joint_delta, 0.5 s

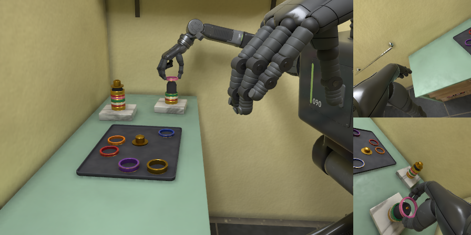R joints 97 98 -77 91 104 -66 -19, 423 -562 929, 0 4 -100, 98 20 1, 51, tips 15 13 124, 24 79 126, 7 79 126, -10 42 59, -22 40 54. L joints 9 116 35 122 106 -75 45, 395 301 1093, 0 0 -100, -100 0 0, 96, tips 15 12 123, 21 -106 124, 4 -106 125, -13 -107 122, -28 -104 102. Torso joints 186. Base. Camera 562 578 1179, -13 -92 -36, -99 13 2

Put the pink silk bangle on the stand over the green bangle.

R460510450510517587475485t500506500i500498500m500496499r500500500l500500500
